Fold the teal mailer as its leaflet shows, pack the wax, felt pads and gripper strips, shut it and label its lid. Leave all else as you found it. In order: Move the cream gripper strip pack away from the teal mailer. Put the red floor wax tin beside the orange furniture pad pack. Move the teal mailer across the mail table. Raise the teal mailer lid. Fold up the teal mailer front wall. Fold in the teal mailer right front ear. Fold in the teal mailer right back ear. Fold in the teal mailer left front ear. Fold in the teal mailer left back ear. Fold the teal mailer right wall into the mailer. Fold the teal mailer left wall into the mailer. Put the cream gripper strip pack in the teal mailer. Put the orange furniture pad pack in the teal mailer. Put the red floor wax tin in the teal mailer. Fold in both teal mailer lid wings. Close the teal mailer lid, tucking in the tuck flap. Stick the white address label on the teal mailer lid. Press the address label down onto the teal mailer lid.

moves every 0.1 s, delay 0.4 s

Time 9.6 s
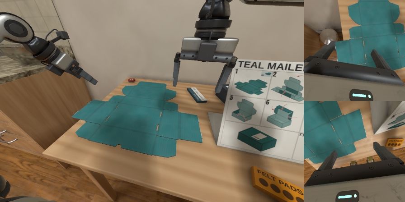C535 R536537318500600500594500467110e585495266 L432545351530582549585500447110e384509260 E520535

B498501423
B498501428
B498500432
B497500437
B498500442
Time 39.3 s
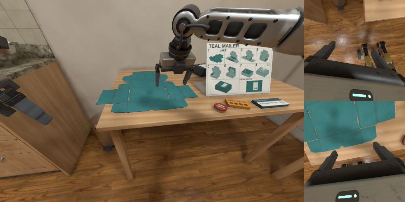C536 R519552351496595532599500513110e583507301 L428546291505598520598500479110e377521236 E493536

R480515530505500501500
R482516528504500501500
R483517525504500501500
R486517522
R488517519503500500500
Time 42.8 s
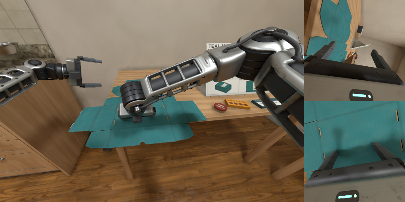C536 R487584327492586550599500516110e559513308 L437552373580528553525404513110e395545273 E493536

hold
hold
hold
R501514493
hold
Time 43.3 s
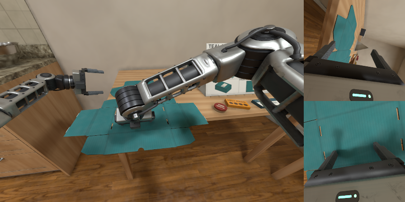C536 R486584323492586550599500516110e558513308 L434564377580527554525404513110e399549276 E493536

hold
hold
hold
hold
hold
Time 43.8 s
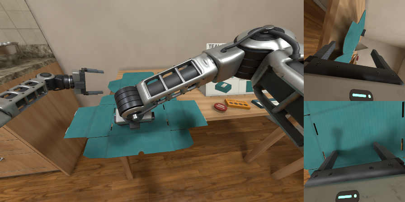C536 R486584322492587549599499517110e557513308 L434563377580528554525404513110e399549275 E493536

hold
R501509500494500502500 L502506502
R501508500491500501500 L504511502500501500500
R501508501489501501500 L505514503
R501508500489501501500 L504513503
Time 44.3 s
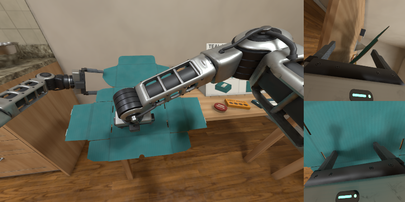C536 R486585321493588548598498517110e557513308 L434563377580528554525404513110e399549276 E493536

R501508500489501501500 L503509502
R501508500490500501500 L505503502
R501508500493500501500 L525500509
L544501516
L538501513
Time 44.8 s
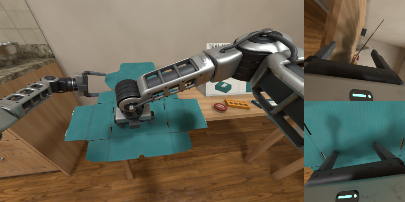C536 R486585321495593536598499517110e558515308 L436568377580527553525404512110e402551277 E493536

R501507500499501502500 L517501506
R502499501501503502500
R503491503504505502500 L501501501
R504485508515504503500 L500500500
R504485511525502503500
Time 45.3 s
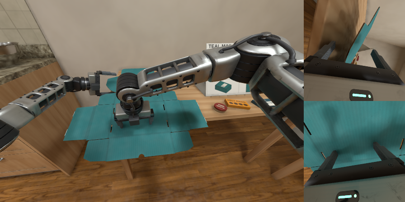C536 R486585321496596528598499517110e559516308 L450569382580528553525404512110e408552281 E493536

R504490514528500504500
R504496515527500504500
R503511515520500503500
R501524512511500501500 L500497498501501500500
R501520508504500500500 L499482492505506501500
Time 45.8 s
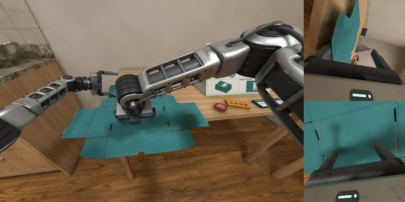C536 R488580324494585552599500513110e559510306 L450569382580528553525404512110e408552281 E493536

R501512503 L499466483511511501500
L500463475515514502500
L502469468518516503500
L505476462521517504500
L507483457523518505500
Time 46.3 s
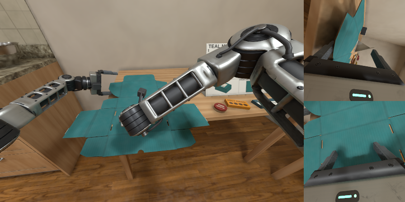C536 R489583331491568573599500513110e555512307 L450564380583526550526404506110e406551280 E493536

L508490454524517506500e480506479
L508495453524516506500e480506477
L507500453525516506500e482507476
L507504453526515507500
L507509454526514507500
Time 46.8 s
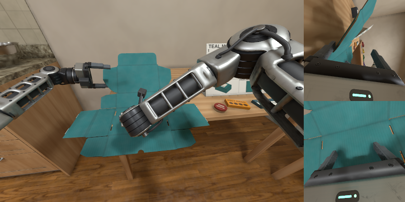C536 R489583331490567573599500513110e555512307 L452549361593517532529413461110e396552271 E493536

L507515456527514508500
L506521459528512510500
L506525462528510512500
L505529464526509512500
L505529468522509511500e489498474
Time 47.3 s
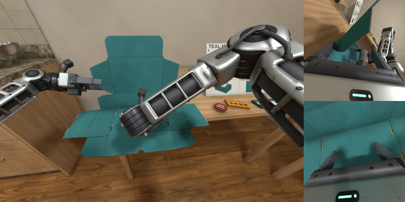C536 R489583331490567574599500513110e555512307 L456551336597520516524448418110e387557257 E493536

L503519481513506507500
hold
L501501499500501500500
hold
hold
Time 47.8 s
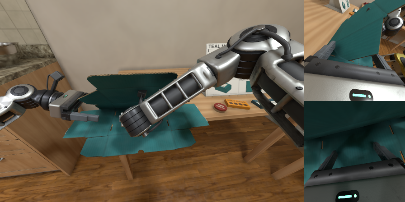C536 R489584331490567573599500513110e555513307 L458564317593534513515496401110e381558243 E493536

L502487515487498495500
L502475532475494491500
L501472543470491491500
L498476545470489494500
L494482546471487497500
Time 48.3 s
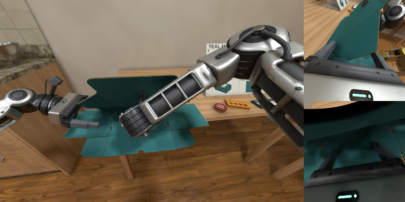C536 R489584331490567574599500513110e555513307 L458564316593534513515497401110e382558245 E493536

L488487545473485500500e512480528
L473495540477485504500
R502510497 L460502533481486508500
R502502487494500499500 L463507521483487512500
R504493476492501499497 L477509509483487515500
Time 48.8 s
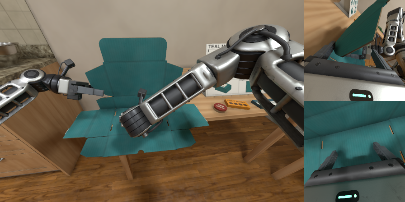C536 R489584331490567574599500513110e555513307 L457552338594530515529446421110e390553264 E493536

R506487467492501499500 L492511497481486518500
R506486459492500499469e501485495 L504513487478485519500
R509491448490500499500e498487495 L511516480477485520500
R512494439488500499460e496491496 L514519476477485521500
R514496438488500498500e494494497 L517521475478485522500
